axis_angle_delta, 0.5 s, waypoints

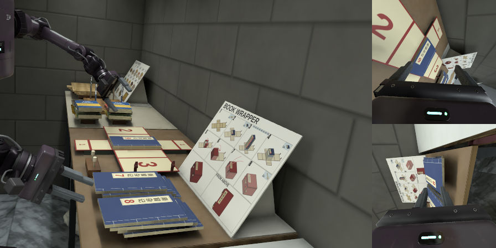R 504 -459 107, 86 28 -43, -41 -13 -90, 32. L 498 279 180, 68 -46 -57, 48 -32 82, 110. Base. Camera 650 -1186 457, 9 97 -24, 99 -6 11

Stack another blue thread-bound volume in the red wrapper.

right position: 0.2 -1.4 -0.1; rotation: -0.50 -0.19 -0.85 0.2
left position: 0.0 0.0 0.0
base: 0.0 0.0 0.0
